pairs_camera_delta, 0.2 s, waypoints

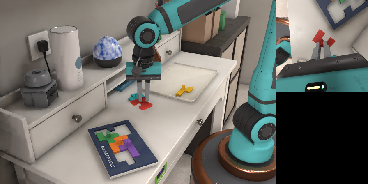R 19 18 970, 2 88 47, -100 1 2, 11. Camera 558, -1 -89 -46

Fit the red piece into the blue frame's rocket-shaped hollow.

position x=-44 y=+31 z=-44 rotation rx=-0.2 ry=+10.9 rz=+6.1 grip=-11
